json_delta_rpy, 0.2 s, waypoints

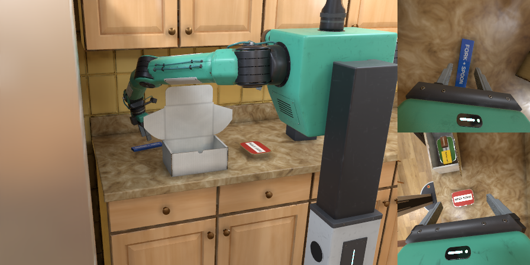R 545 13 317, 0 35 -94, 100 1 0, 110. L 726 456 60, 4 -25 -97, -98 -21 1, 54. Base. Camera -1007 783 710, 89 -30 -34, -32 -95 1

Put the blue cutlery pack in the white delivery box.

{"right": {"position": {"x": 0.3, "y": 0.1, "z": -0.1}}, "left": {"position": {"x": 0.6, "y": -1.9, "z": -23.9}, "rotation": {"roll": 0.0, "pitch": -0.1, "yaw": 0.0}}}
